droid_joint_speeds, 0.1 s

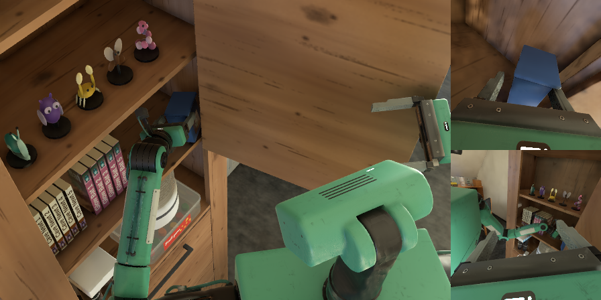R joints 42 57 0 142 -55 53 -26, 336 -148 408, 10 99 -10, 95 -7 31, 110. L joints 24 21 -11 105 36 -54 13, 730 221 84, 86 -38 -34, -28 -91 30, 79. Torso joints 841. Camera -245 228 1178, 61 -9 -79, -15 -99 -1

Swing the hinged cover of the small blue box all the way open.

[0.00, 0.00, 0.00, 0.00, 0.00, 0.00, 0.00, 0.00, 0.00, 0.00, 0.01, -0.02, 0.04, 0.00, 0.01, 0.28, 0.000]
